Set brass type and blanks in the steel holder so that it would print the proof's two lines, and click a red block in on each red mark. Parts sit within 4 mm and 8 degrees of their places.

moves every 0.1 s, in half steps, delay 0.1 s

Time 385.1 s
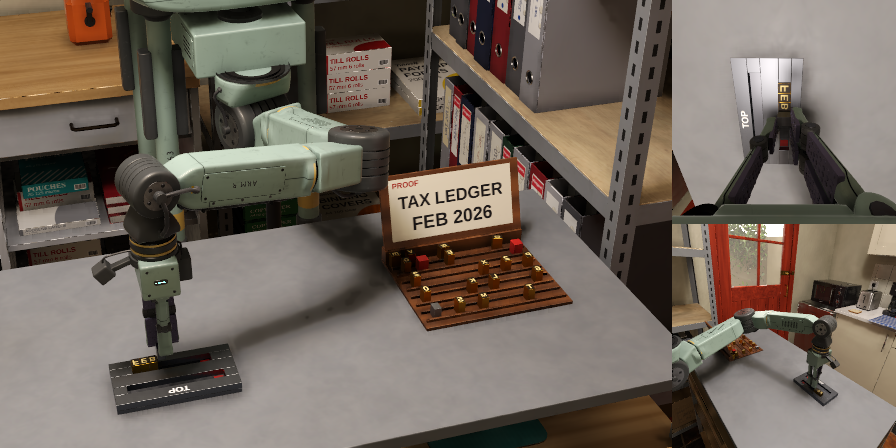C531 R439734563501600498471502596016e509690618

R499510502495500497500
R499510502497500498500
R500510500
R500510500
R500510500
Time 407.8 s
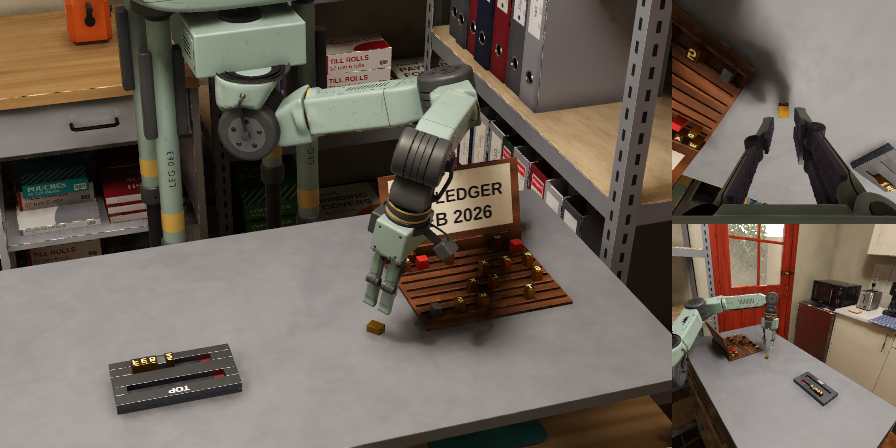C531 R519732588482598511447500415025e548688669

R500510500
hold
R500500500
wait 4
R500502500
R500506500
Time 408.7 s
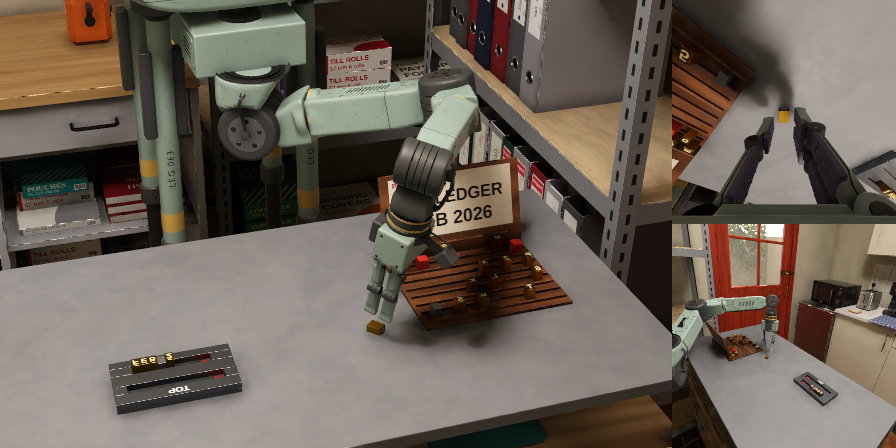C531 R520735588482598511448500415025e548689669

R500510500
R500512500
R500512500
R500510500
R500510500
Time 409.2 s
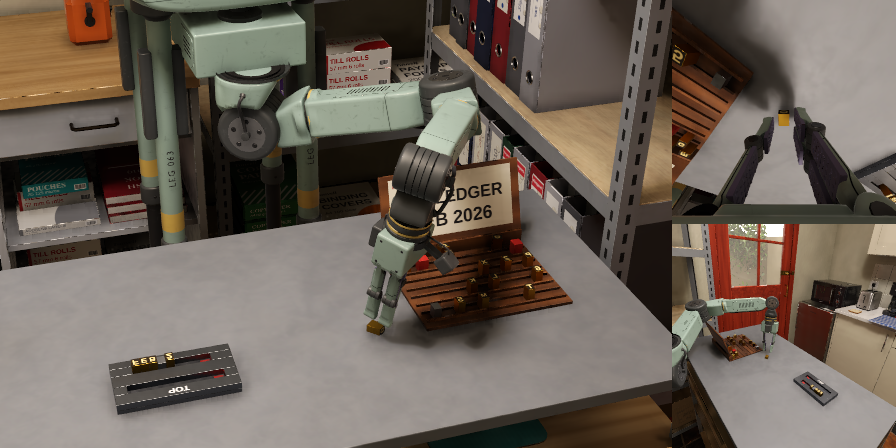C531 R520737588482598511448500415025e548690669

R500512500
R500512500
R500510500
R500510500
R500510500
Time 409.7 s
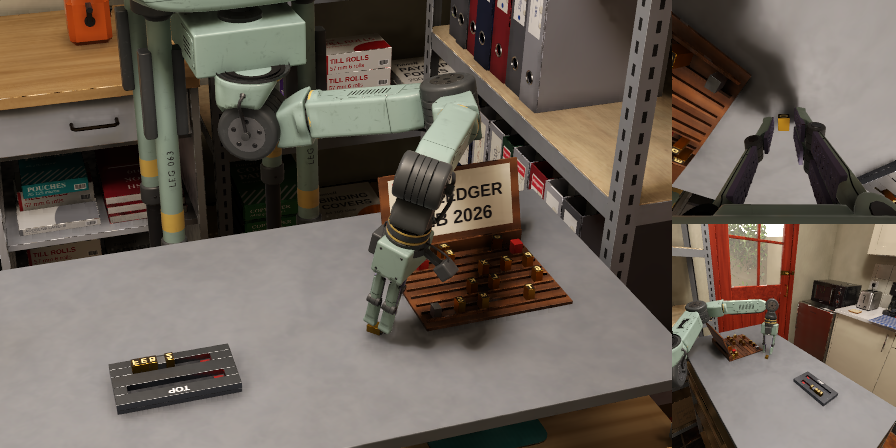C531 R520740588482598511448500415025e548691669

R502512501
R502512501
R500510500
R500510500
R500510500
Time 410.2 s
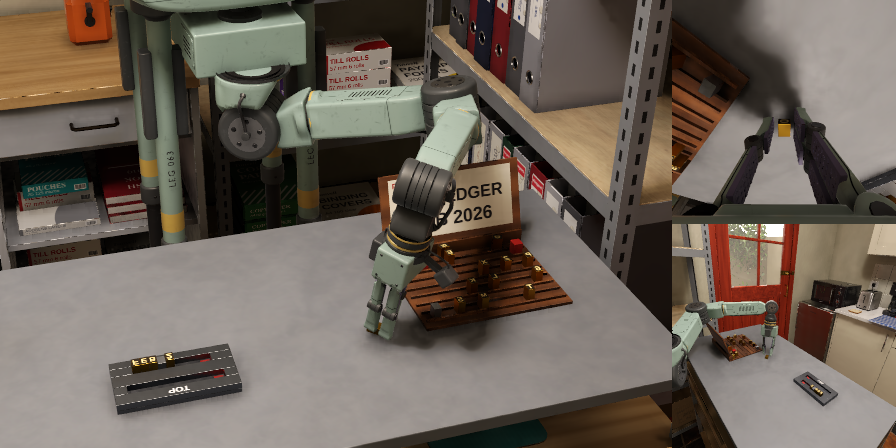C531 R520743588482598511448500415025e549693669

R500508500
hold
hold
R500500500500500500484
hold
